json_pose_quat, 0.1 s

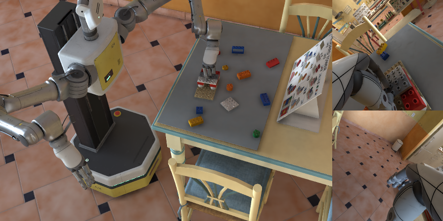R 370 -621 285, 0 0 -100, 90 -43 0, 104, tips 9 -10 133, 25 112 135, 7 113 135, -11 113 131. L 560 196 67, 11 -4 -99, -15 99 -6, 6, tips 17 -35 122, 19 -66 124, 7 -49 68, -11 -46 60. Base. Camera 1069 -1174 1608, -31 55 -78, 91 41 -7
{"right": {"position": [0.370, -0.621, 0.285], "rotation": [0.001, 0.845, 0.534, 0.000], "gripper": 0.104, "thumb": [0.009, -0.010, 0.133], "index": [0.025, 0.112, 0.135], "middle": [0.007, 0.113, 0.135], "ring": [-0.011, 0.113, 0.131]}, "left": {"position": [0.560, 0.196, 0.067], "rotation": [0.054, -0.078, 0.995, -0.024], "gripper": 0.006, "thumb": [0.017, -0.035, 0.122], "index": [0.019, -0.066, 0.124], "middle": [0.007, -0.049, 0.068], "ring": [-0.011, -0.046, 0.060]}, "base": [0.000, 0.000, 0.000]}

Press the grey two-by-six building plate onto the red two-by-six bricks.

{"right": {"position": [0.371, -0.621, 0.285], "rotation": [0.001, 0.845, 0.534, -0.001]}, "left": {"position": [0.559, 0.197, 0.055], "rotation": [0.051, -0.077, 0.995, -0.023], "gripper": 0.000, "thumb": [0.018, -0.054, 0.116], "index": [0.022, -0.048, 0.115], "middle": [0.007, -0.049, 0.069]}}
